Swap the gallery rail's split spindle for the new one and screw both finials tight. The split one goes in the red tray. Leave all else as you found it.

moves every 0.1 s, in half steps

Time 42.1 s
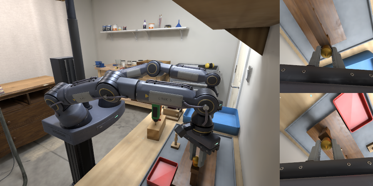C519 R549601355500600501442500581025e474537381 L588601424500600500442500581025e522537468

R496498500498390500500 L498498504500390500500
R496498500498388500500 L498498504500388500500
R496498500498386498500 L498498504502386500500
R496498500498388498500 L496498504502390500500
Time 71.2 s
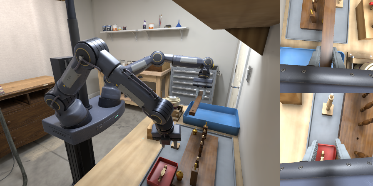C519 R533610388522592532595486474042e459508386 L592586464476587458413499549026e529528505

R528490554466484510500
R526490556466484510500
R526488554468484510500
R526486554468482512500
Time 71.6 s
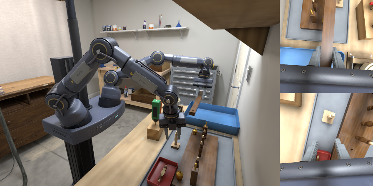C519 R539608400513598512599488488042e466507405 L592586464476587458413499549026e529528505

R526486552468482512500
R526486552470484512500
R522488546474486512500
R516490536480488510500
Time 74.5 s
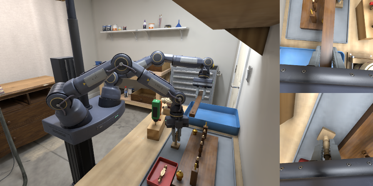C519 R546623413501599485600500507015e478524426 L592586464476587458413499549026e529528505

hold
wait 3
R498482500
R498464498
R498440496500496500500
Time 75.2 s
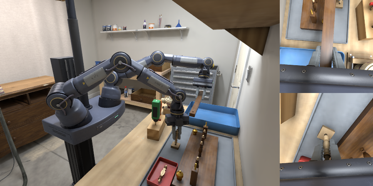C519 R546619413501599485600500507015e477522426 L592585464475587457413500549026e529528505

R498432490500492500500
R504446478502480500500
R506476464502468500500
R508494454502460500500
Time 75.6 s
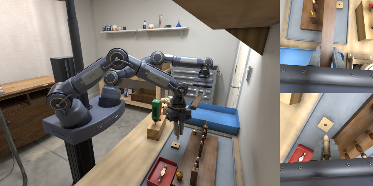C519 R547611408503599486597501524015e475517422 L592586464475586456413499548026e529528506

R506498456502460498500
R506498458502460498500
R506498458502460500500
R506498456500460500500
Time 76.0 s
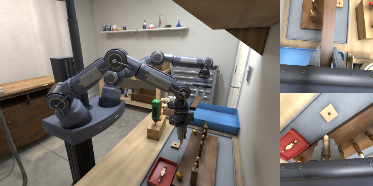C519 R549611399506599489586500551015e475517414 L592586464476587458413499549026e529528505

R506500456500460500500
R506500458500460498500
R506500458500460498500
R506500456498460498500
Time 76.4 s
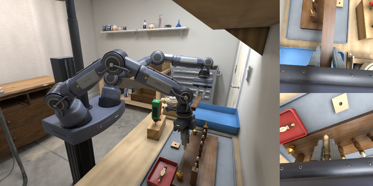C519 R551611391510599491571500571015e474518405 L592586464476587458413499549026e529527505

R510500454498460498500
R524502452498466498500
R540504450500472498500
R546506458500484498500
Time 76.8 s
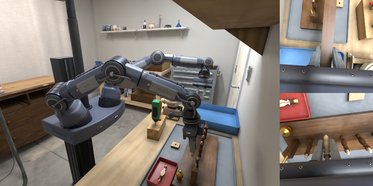C519 R558612380513599493550500587015e476525398 L592586464476587458413500549026e529527505

R540504470
R522500486
hold
hold
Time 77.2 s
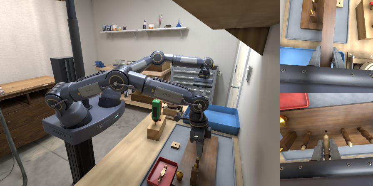C519 R562612378513599493549499587015e479533397 L592586464476587458413499549026e529527505

hold
R496514500
R494526502
R494532502
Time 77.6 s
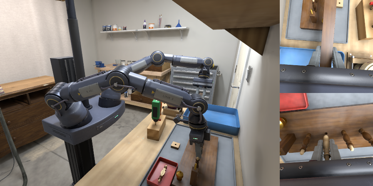C519 R562615378513599493549499587015e480534397 L592586464476587458413499549026e529527505

R496522500
R496518500
R496514498
R496514500
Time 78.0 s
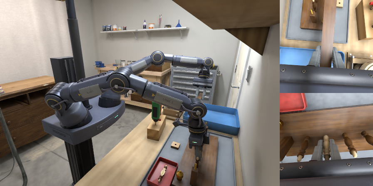C519 R562620378514599493549499587015e480536397 L592586464476587458413499549026e529527505

R496512500
R496508500
hold
hold
R496504500500500502523
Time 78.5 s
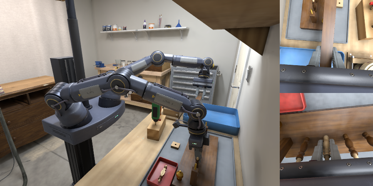C519 R562621378514599493549499587015e481537397 L592586464476587458413499549026e529527505

hold
hold
hold
hold
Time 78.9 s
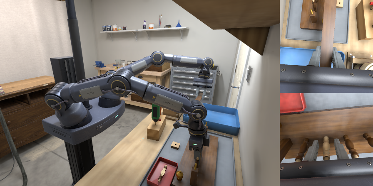C519 R562622378513599493549500587038e481538397 L592586464476587458413499549026e529528505

hold
R496484500
R496460500
R496430498
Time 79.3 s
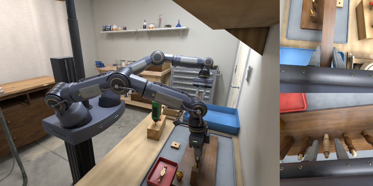C519 R562617378513599493549500587038e480536397 L592586464476587458413499549026e529527505

R496406498500498498500
R488402494498490498506
R474420484494478498500
R462444474490468498500 L492498488500500498500
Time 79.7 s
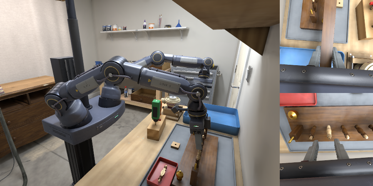C519 R560601376515599492543501590038e476525396 L592586464476587458413499549026e529527505

R458462468490462498500 L486502466502500498500
R456472468490460498500 L476506440506500496500
R458476468490462498500 L471508416508500494500
R458474468488464498500 L465508400510500494500
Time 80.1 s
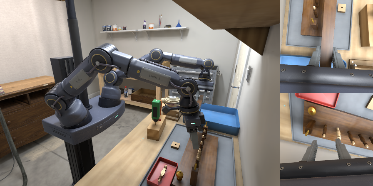C519 R552594370519598489517508598044e467513392 L588588453478589461413500549026e527523500

R460476470488464498500 L463510396510500494500
R464480476490468498500 L463512394510500494500
R474486482494478500500 L465510396508500494500
R484488488492474502500 L465514394508500494500
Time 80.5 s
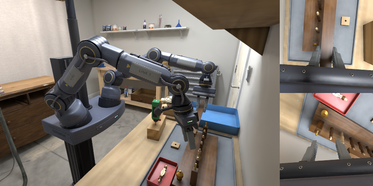C519 R545590365523596487495514599044e459507388 L581590431482593468413500549026e523522487

R492494496488460504500 L469518396508500494500
R496496500484436508500 L475524396506500496500
R498500502480418512500 L483528402
R498500500476404514500 L491534424
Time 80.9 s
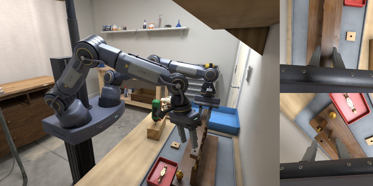C519 R544590364523596486447524582044e458507385 L576596408484595472413500549026e521531472

R498500502476400514500 L494532452
R498498502476400514500 L498522480
R498498502476402514500 L498510496
R498498502476400514500
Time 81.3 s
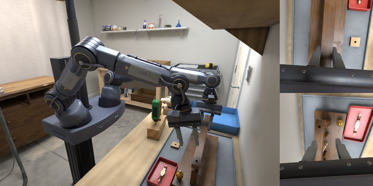C519 R544590364523596487406525522044e456508381 L576601404484595472413500549026e522539466

R496498500476400514500
R498498500476400514500
R498498502476400514500
R498498502478408512500
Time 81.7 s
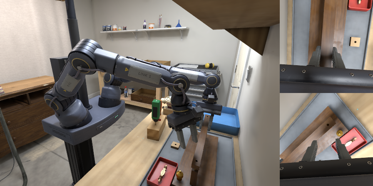C519 R544590364523597487413514452044e456511377 L576601404484595472413500549026e522539466

R498498500480422510500
R498498500486448506500
R498500502494474502500
hold
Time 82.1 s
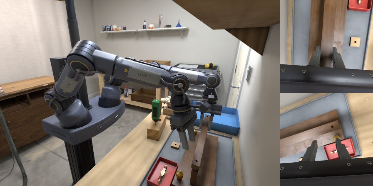C519 R544590364523596487433506426044e455511375 L576601404484595472413500549026e522539466

R498498502
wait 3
R498498502
hold
hold
L496502504
L496506506
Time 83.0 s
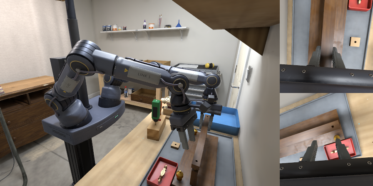C519 R544590364523596487432506427044e455511375 L576601404484595472413500549026e522539466

L498508506
L498508504
L498510504
L496508504
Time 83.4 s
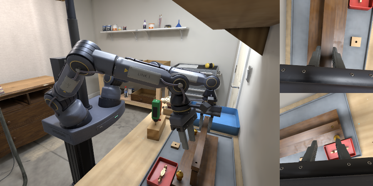C519 R544590364523596487432506427044e455511375 L576603404484595472413500549026e522539467

L496504504
hold
hold
L498508502
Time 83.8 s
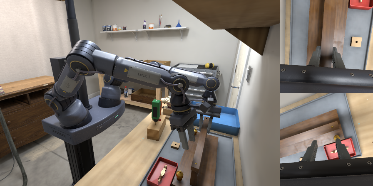C519 R544590364523596487432506427044e455511375 L576604404484595472413500549026e522539467

L498518502
L498520504
L496516504
L496516504502500498500
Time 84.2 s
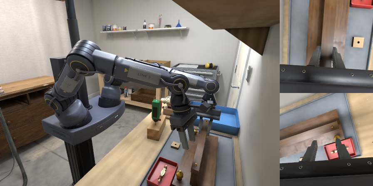C519 R544590364523596487432506427044e455511375 L576607404484594471413500549026e523540467

L496516504
hold
L496504502
hold
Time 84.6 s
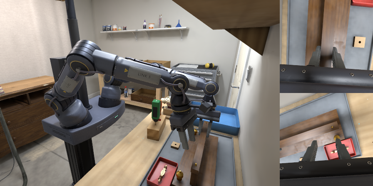C519 R544590364523596487432506427044e455511375 L576610404484594471413500549026e523541467

hold
L496504502
L496508502
L498508504
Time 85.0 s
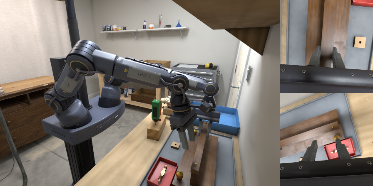C519 R544590364523596487432506427044e455511375 L576610404484594471413500549026e523541467

hold
hold
L498506504502500500519
hold
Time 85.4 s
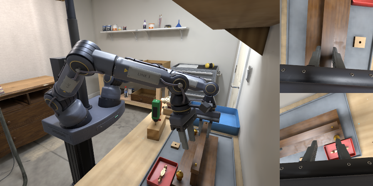C519 R544590364523596487432506427044e455511375 L576610404484594471413500549026e523542467

hold
L496506502502500498500
hold
hold
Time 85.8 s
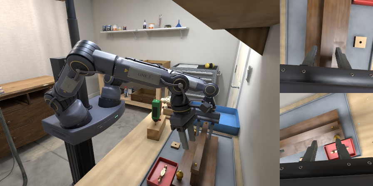C519 R544590364523596487432506427044e455511375 L576611404485595472413500549045e523542466

L498484504
L498462504
L498446506502494500500
L496448514508482504500
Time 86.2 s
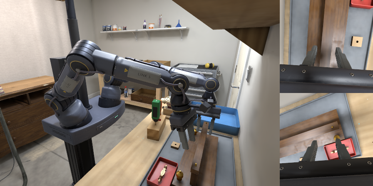C519 R544590364523596487432506427044e455511375 L576604405485595473411499546045e522539467

L498462522512470504500
L498480528512464504500
L498494530512462504500
L498498530512462506500
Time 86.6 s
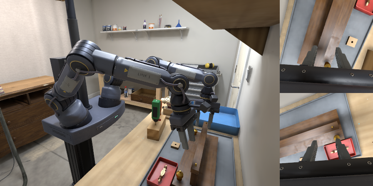C519 R544590364523596487432506427044e455511375 L577600410488597478403493522045e520532468

L498498528512464504500
L498496528512462504500
L498496526512462502500e496486506
L498496528512462502500
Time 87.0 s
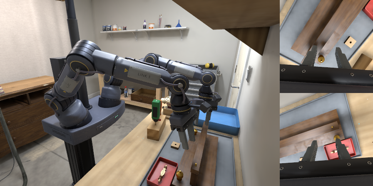C519 R544590364523596487432506427044e455511375 L577600415491598483401490494045e519527470

L498496528512462502500
L498498530512460502500
L498498528510462500500
L498496528510462498500
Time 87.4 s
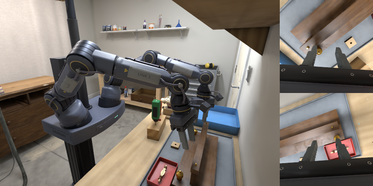C519 R544590364523596487432506427044e455511375 L577600420493599488405490470045e517523471

R494502500500498504500 L498496528510462498500
R490508498504496508500 L498496528510462500500
R484518492506494514500 L500498528510462500500
R478526488510492520500 L500496526510460498500
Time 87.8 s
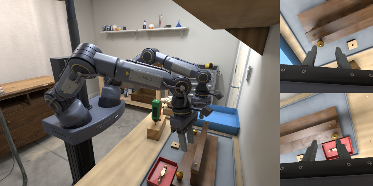C519 R542592363517598490434504425044e456514374 L577600426497600495419494441045e515520471

R472530486512492522500 L498496526508462496500
R472530486512492522500 L498496526508464496500
R478524490510492518500 L498496524506468496500
R484518492506494514500 L498496516504476498500
